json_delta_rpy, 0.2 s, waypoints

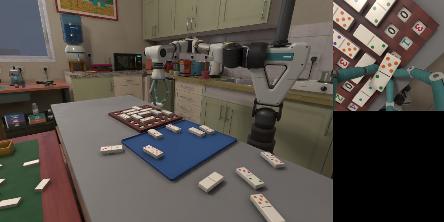R 221 -573 62, 0 -1 -100, -100 9 0, 25, tips 0 -28 199, 11 10 197, -11 10 197. Base. Camera 1035 11 330, -80 -52 -30, -55 84 2

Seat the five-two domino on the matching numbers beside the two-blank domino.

{"arm": {"position": {"x": -6.9, "y": -5.8, "z": -10.0}, "rotation": {"roll": 0.1, "pitch": 0.1, "yaw": -7.4}, "grip": 0.06, "thumb": {"thumb_x": 0.0, "thumb_y": 15.7, "thumb_z": -3.8}, "index": {"index_x": -4.8, "index_y": -10.8, "index_z": -3.3}, "middle": {"middle_x": 7.0, "middle_y": -11.8, "middle_z": -4.0}}}
